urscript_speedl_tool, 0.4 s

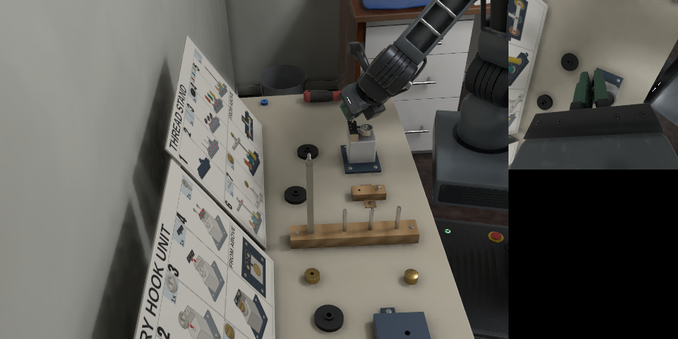R 158 681 1016, -31 79 52, 87 1 50, 8. Base. Camera 807, -5 63 77, 100 8 0

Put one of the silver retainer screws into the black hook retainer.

speedl(in_tool([-0.008, -0.001, 0.012, 0.00, 0.00, 0.00]), a=5)
rq_move(255)
set_base([0.000, 0.000, 0.000])
